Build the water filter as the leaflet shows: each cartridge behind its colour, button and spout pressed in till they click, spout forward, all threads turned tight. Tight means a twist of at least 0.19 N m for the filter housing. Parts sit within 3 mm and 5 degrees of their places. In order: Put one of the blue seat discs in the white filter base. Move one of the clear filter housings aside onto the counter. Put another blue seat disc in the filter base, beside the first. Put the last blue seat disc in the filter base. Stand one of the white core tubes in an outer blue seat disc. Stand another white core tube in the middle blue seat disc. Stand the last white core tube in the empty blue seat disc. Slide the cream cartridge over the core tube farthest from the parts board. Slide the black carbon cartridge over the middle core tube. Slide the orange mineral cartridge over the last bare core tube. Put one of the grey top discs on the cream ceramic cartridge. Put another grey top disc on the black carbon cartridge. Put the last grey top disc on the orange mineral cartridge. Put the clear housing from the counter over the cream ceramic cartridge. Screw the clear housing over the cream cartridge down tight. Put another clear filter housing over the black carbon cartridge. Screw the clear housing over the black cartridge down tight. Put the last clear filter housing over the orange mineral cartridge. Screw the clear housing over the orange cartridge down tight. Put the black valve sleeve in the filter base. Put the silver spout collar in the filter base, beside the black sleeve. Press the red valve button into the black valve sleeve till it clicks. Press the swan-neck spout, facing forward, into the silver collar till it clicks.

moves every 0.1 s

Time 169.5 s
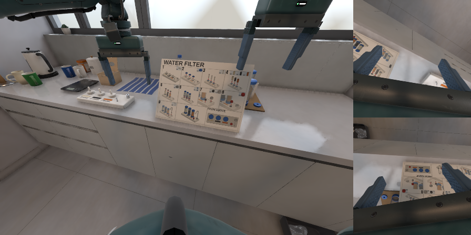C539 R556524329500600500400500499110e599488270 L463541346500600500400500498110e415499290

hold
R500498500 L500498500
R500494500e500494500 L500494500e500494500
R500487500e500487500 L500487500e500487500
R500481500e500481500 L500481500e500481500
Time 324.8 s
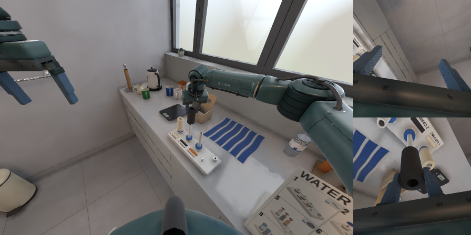C539 R521593378497596527401501488041e576537311 L421542316500600500400500499110e378512260

R497505501
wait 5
R501499500
hold
R501500500
hold
hold
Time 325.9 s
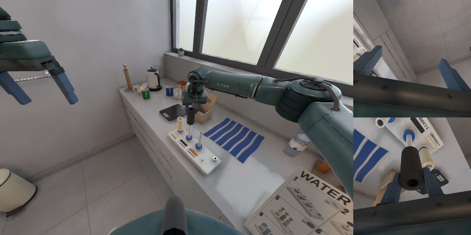C539 R520594378497596526401501487041e576538311 L421542316500600500400500498110e378512260

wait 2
R500501500
R500502500
R500503499
R500504499
R501505500501500501500
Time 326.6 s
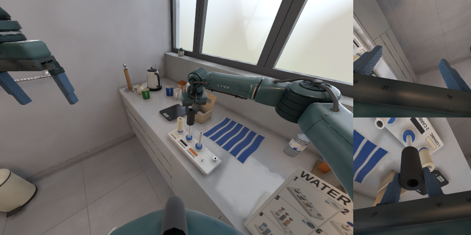C539 R520595378497596526401501487041e576538311 L421542316500600500400500498110e378512260

R501506500
R500505500500500500500
R499505500
R499505500
R500505499
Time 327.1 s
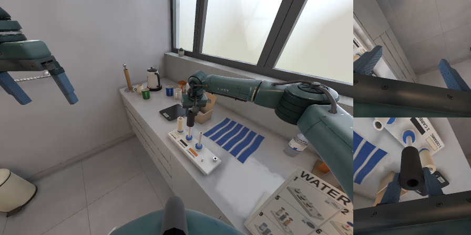C539 R521598378497596527401500487041e576540311 L421542316500600500400500498110e378512260

R500504499
R500503500
hold
R500500500
hold
hold
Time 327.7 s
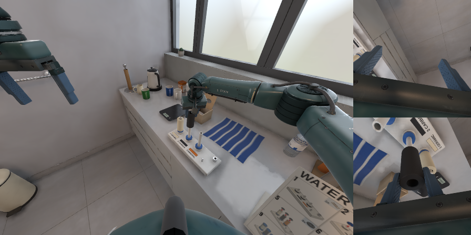C539 R520599378497596527401500487041e576541311 L421542316500600500400500498110e378512260

R500503500
R500508500
R500517500
R500523500
R500530500
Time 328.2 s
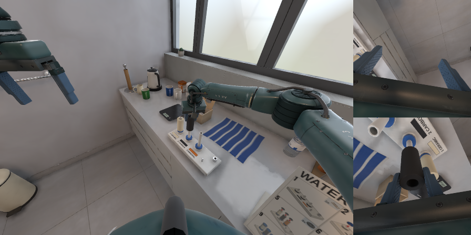C539 R520605378497596527401500487041e576544311 L421542316500600500400500498110e378512260

R500533500
R500533499
R500529500
R500522500
R500515500
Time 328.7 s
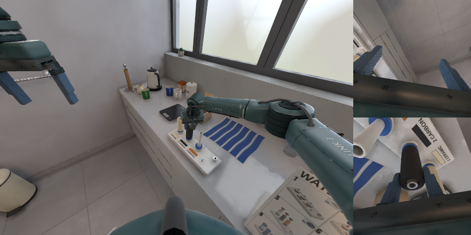C539 R521621378497596527401500487041e574551311 L421542316500600500400500498110e378512260

R500508500
R500505499
hold
hold
R500501500500500500514
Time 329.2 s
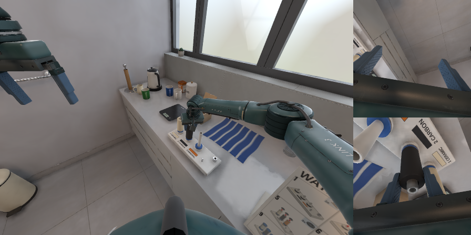C539 R520623378497596527401500487041e574553311 L421542316500600500400500498110e378512260

hold
hold
hold
R500496500
R500491500
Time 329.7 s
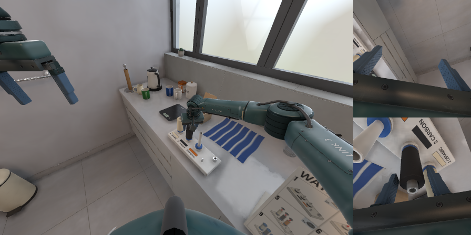C539 R520622378497596527401500487055e574553311 L421542316500600500400500498110e378512260

R502481500
R505470499500501500500
R512462498500503500500
R522461495501506500500e523475494 Le500500501
R533468491501508500500
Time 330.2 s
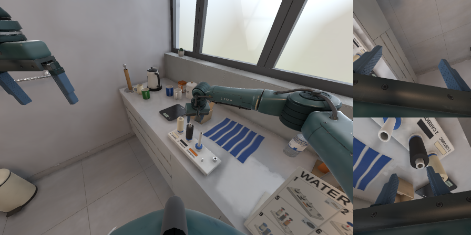C539 R527606376498596529400500493055e581544310 L421542316500600500400500498110e378512260

R544478489501510500500
R551487487502512500507
R555492486502513500500
R556495485502514500500
R556495486502514500500
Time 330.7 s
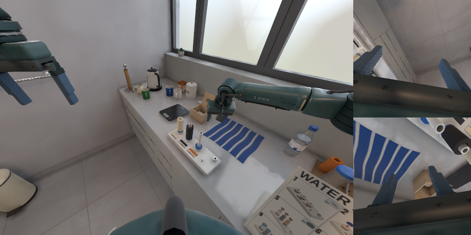C539 R554600369505595532401500516062e602539300 L421542316500600500400500498110e378512260

R556494485502514499500
R556494485502513499500
R556494485502513499500
R556495486501514499500
R556495485501514499500e523497471
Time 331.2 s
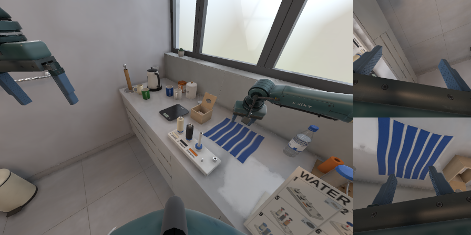C539 R583597361514593533408500539062e619539284 L421542316500600500400500498110e378512260

R556494485502513499500
R557494485502513499500
R557494485502514498500
R556494485502514498500
R556494485502514498500
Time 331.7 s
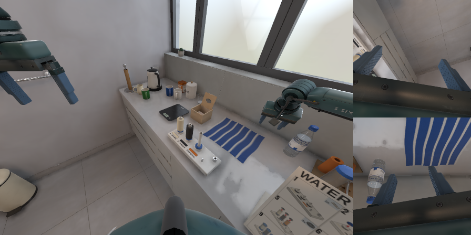C539 R613594353524592532420500560062e629539268 L421542316500600500400500498110e378512260

R557494485501513499500
R557494484501513498500
R556495484502514498500
R556495484502514498500
R556494484501513498500
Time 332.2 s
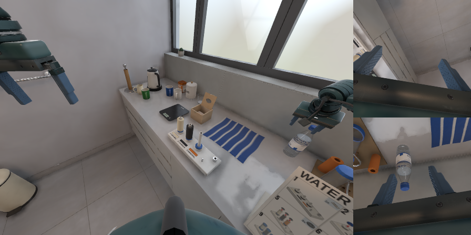C539 R642591345533590527437500578062e633541256 L421542316500600500400500498110e378512260

R557494484501513497500
R556494484501514497500
R556495484501514498500
R554498485501513498500e500498497
R551505485501512498500e499498500
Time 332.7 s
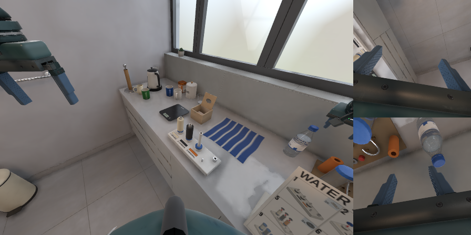C539 R671590337542589520457500590062e634542252 L421542316500600500400500499110e378513260

R545515487501511498500e499500503
R538528489501509498500
R532539491501508498500
R528547492501507498500
R523547493500506498500
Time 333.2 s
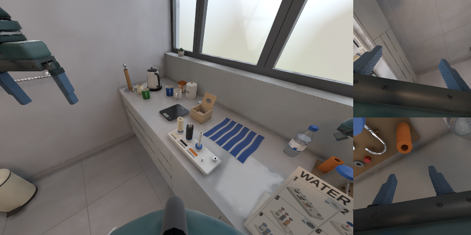C539 R689607332547587514472500596062e633544256 L421542316500600500400500498110e378512260

R518544495500504499500
R512535496500503499500
R507524498
R502513499
hold
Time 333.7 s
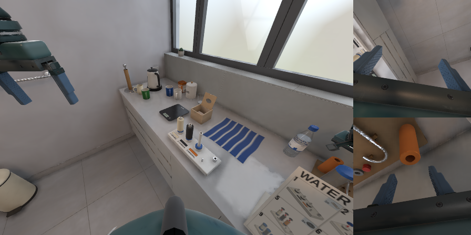C539 R694621330549587512475501597062e631549262 L421542316500600500400500498110e378512260

hold
hold
R500500501
hold
R500502501
R500506500
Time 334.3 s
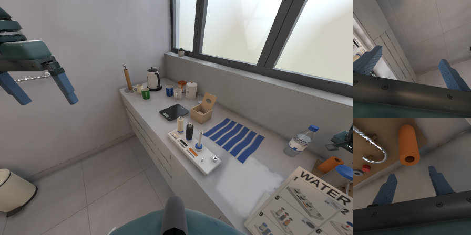C539 R694621330548587512475500597062e631549263 L421542316500600500400500498110e378512260

R501514500501500500500
R502522500
R501525501
R500525502
R500519501
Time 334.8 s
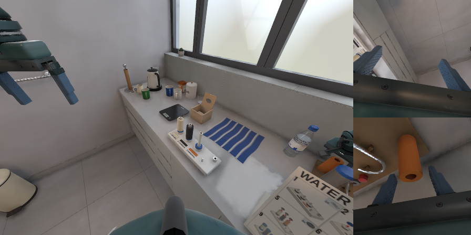C539 R694633331548587513475500597062e629554267 L421542316500600500400500498110e378512260

R500511500
R500505500
hold
hold
hold
R500500500500500500468
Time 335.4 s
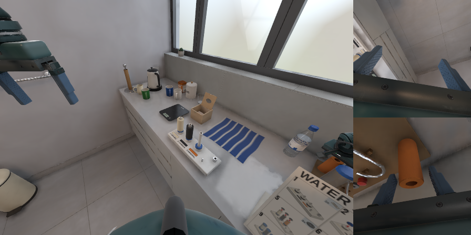C539 R694635331548587513475500597062e628556268 L421542316500600500400500498110e378512260

hold
hold
hold
hold
hold
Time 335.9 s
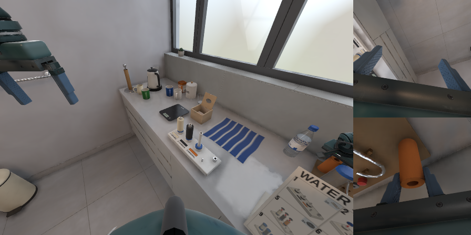C539 R694635331549586513475500597041e628556268 L421542316500600500400500498110e378512260

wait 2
R499494500
R498487500
R496474501500499500500
R492463503500498500500
R487454505500496500500
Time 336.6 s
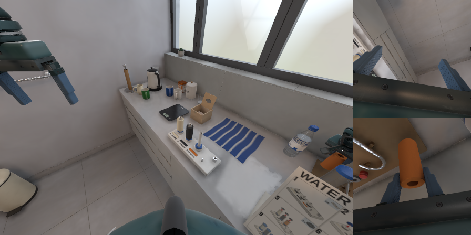C539 R692625331548587513474500597041e631550263 L421542316500600500400500498110e378512260

R481450507500495501500
R476450508500493501500
R471452510500492500500
R466458512500490500500
R461464514500489500500
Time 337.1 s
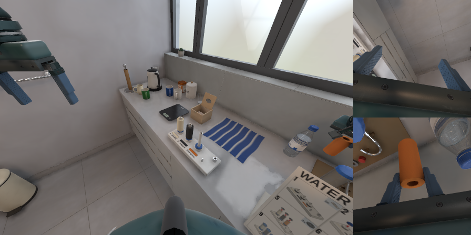C539 R679600336546587520461499592041e634544253 L421542316500600500400500498110e378512260

R456473515500487500500
R451482516500486500500
R447491516499485500500e500495501 Le500500500
R444496517499484501500
R443498517500484501500
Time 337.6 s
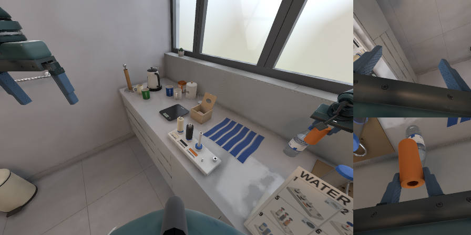C539 R654591344540586530439500580041e634542252 L421542316500600500400500498110e378512260

R442499515500484501500
R442499515500483500500
R442498515500483500500
R442498514500483500500
R442499512500484501500e494493517
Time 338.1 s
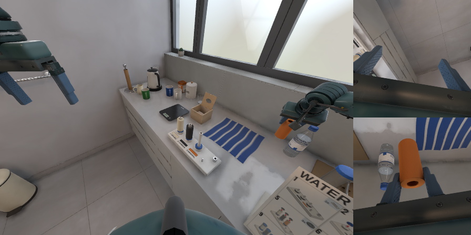C539 R624590351529586541419500558041e633541258 L421542316500600500400500498110e378512260

R442499511500484501500
R442497511500484500500
R441498510500483500500
R441499509500483500500
R441499508500483501500
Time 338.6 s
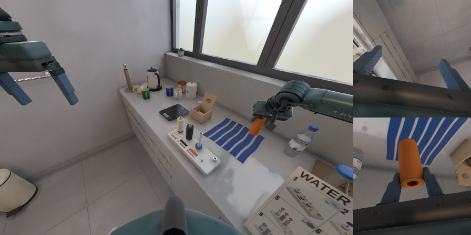C539 R594590357516587547405500532041e628538269 L421542316500600500400500498110e378512260

R441498508500484501500e484492527
R441498507500484500500
R440497506500483500500
R440498505500483500500
R441498506500484500500
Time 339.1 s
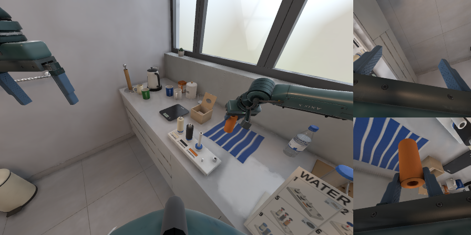C539 R563589360501587550400500503041e619535284 L421542316500600500400500498110e378512260

R442499505500484500500
R444501504500484501500
R452504503500486501500
R462508502500489500500e481500516
R476509501501493500500e486500511
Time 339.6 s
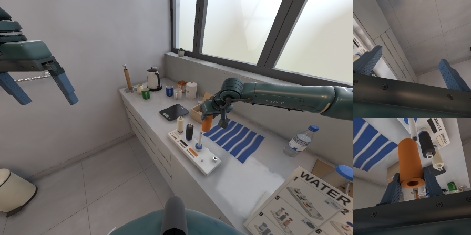C539 R536591362489587548403500477041e606535296 L421542316500600500400500498110e378512260

R487508500
R496505500
hold
hold
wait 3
R500500500
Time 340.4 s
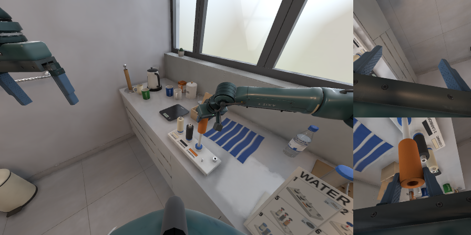C539 R533593362487586549403500475041e604536298 L421542316500600500400500498110e378512260

R500502499
R500504499
R501505499500499501500
R501505499
R500505499
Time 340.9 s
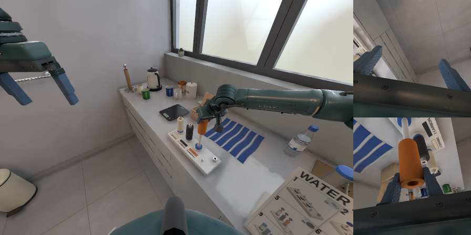C539 R533595362486586549403499474041e605537297 L421542316500600500400500498110e378512260

R499505499
R500506499
R500506500
R500505500
R500504500
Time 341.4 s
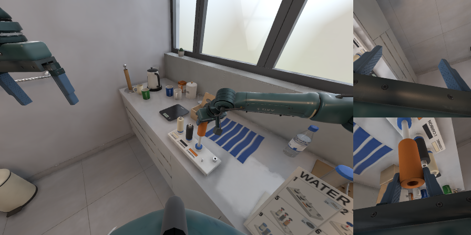C539 R533598362486586549403499474041e605538298 L421542316500600500400500498110e378512260

hold
R500502500
hold
hold
hold
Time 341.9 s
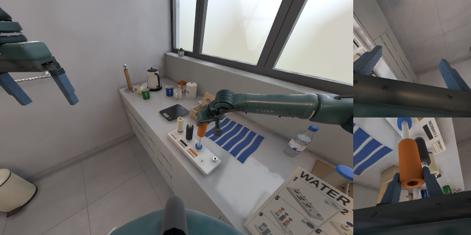C539 R533599362486586549403499474041e605539298 L421542316500600500400500498110e378512260

R500503500
R500508500
R500516499
R500522500
R500529500501500500500
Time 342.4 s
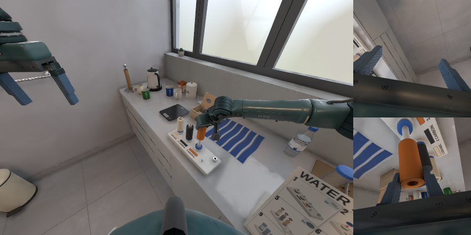C539 R533606362486586549403499474041e604542298 L421542316500600500400500498110e378512260

R501533500
R500533499
R500529500
R500522500
R500515500
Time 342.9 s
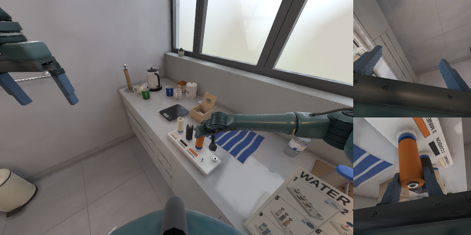C539 R533621362486586549403499474041e603550299 L421542316500600500400500498110e378512260

R500508499
R500504500
hold
hold
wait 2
R500501500500500500514
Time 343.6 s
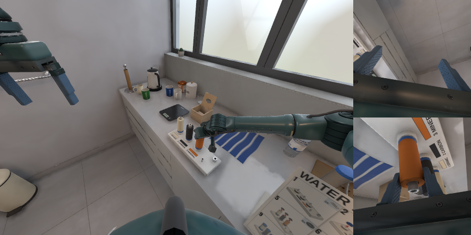C539 R533623362486586549403499474041e602551299 L421542316500600500400500498110e378512260

hold
hold
hold
R500499500
R500494500
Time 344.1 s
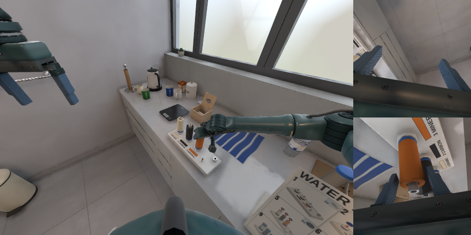C539 R533623362486586549403499474055e602551299 L421542316500600500400500498110e378512260

R500488500
R502477500500501500500
R504467499499502500500
R509459498498504500500e508476495 Le500500499
R516457497497507499500
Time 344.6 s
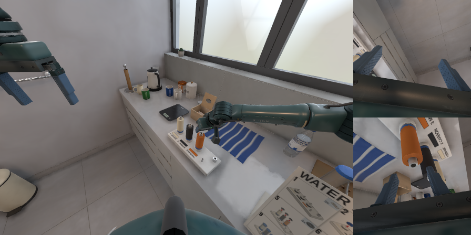C539 R536607361488587548402499479055e605544298 L421542316500600500400500499110e378512260

R525460495496511499500
R531464494495514499507
R536469492493516499500
R538472492493517500500
R539473492493518500500
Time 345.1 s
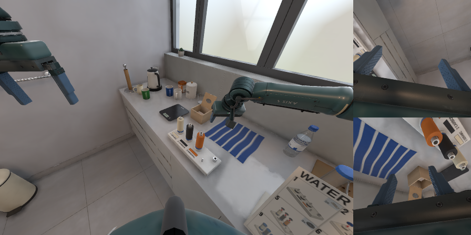C539 R553590357501591541400499505062e612535291 L421542316500600500400500499110e378512260

R538474492493517500500
R534477492494516500500
R528481493495513500500
R520486495496509500500
R512492497497506500500
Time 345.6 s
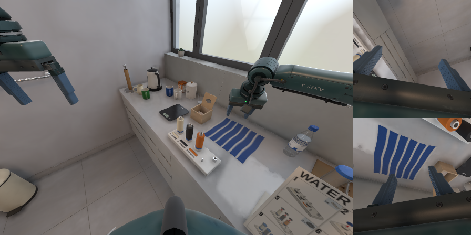C539 R568580354508595531404500528062e617531285 L421542316500600500400500498110e378512260

R506496499
R502499500500501500500
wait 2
R500500500
hold
B496497499
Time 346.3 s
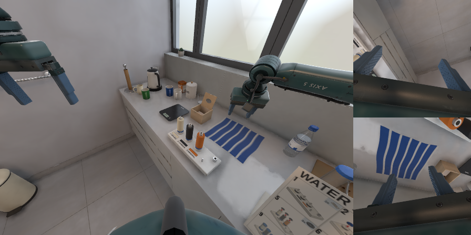C539 R568579354509595530404500529062e617531284 L421542316500600500400500498110e378512260

B489492499
B480486498
B472481497
B465476495
B460472495
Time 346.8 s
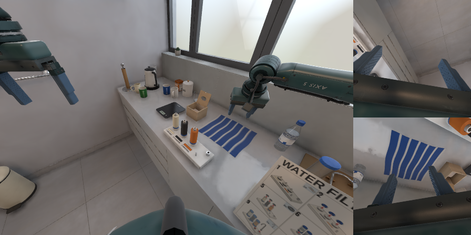C539 R568579354509595530404500529062e617531284 L421542316500600500400500499110e378512260

B455469494
B450466494
B447464493
B446463493
B445462493
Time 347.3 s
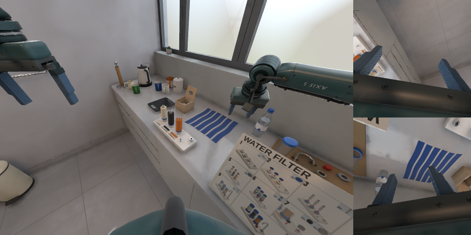C539 R568579354509595530404500529062e617531285 L421542316500600500400500499110e378512260

B446463493
B448465493
B452467494
B457470495
B462474495
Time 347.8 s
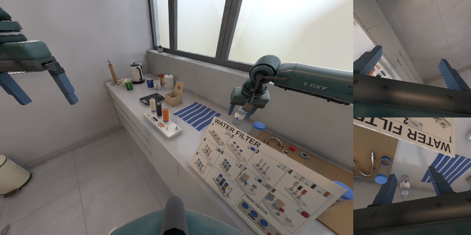C539 R568579354509595530404499529062e617531285 L421542316500600500400500498110e378512260

B468478496
B476483497
B484489498
B492495499
hold
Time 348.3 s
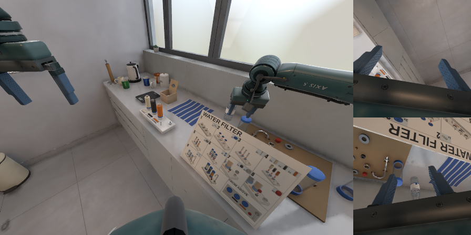C539 R568579354509595530404499529062e617531285 L420542316499600500400499498110e378512260

hold
hold
hold
hold
hold
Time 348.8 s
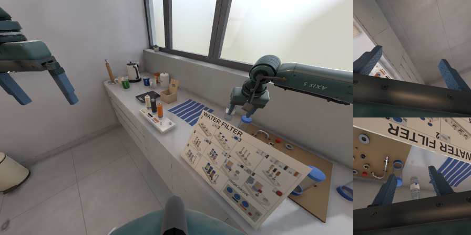C539 R568579354509595530404500529062e617531284 L421542316500600500400500498110e378512260

hold
R504499499499502500500
R509499497498504501500
R518501495497508501500
R526505493496512502500
R533513491495516503500
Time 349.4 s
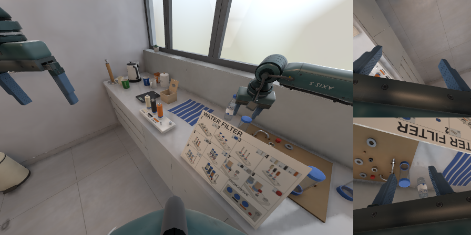C539 R575580352510596525408499539062e620532282 L421542316500600500400500498110e378512260

R537520490494518503500
R539526489494519503500
R539530489494519504500
R538532489494518504500
R538532489495518505500
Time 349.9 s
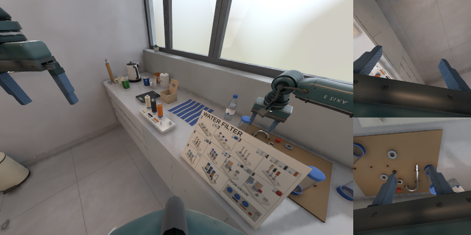C539 R595593346510599511426499567062e625538274 L421542316500600500400500498110e378512260

R537533489495518505500
R535534490496517505500
R530539492496515504500
R525544493497513503500e503510497
R519549495498510502500e499510502
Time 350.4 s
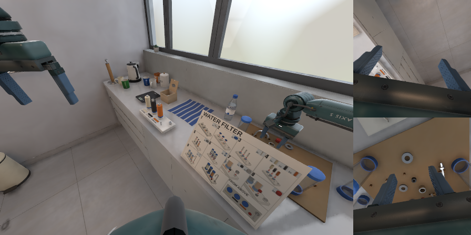C539 R611613342503600502448500586062e628544269 L421542316500600500400500498110e378512260

R516552496499507502500e498511503
R512550497499505502500
R509543497500504501500
R505530498500503501500
R503518499
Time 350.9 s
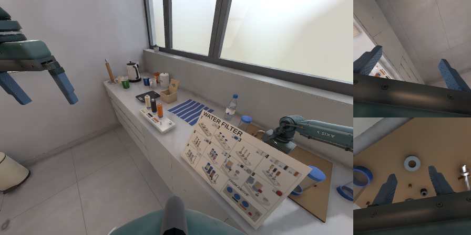C539 R617636340500600500457500590062e627550272 L421542316500600500400500498110e378512260

R501508500
R500503500
hold
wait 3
R499499501
hold
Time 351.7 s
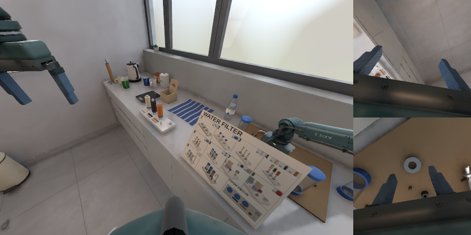C539 R617638340500600500457500590062e626551273 L421542316500600500400500498110e378512260

hold
hold
R500505500
R500510500
R500518499
R501523499500501500500
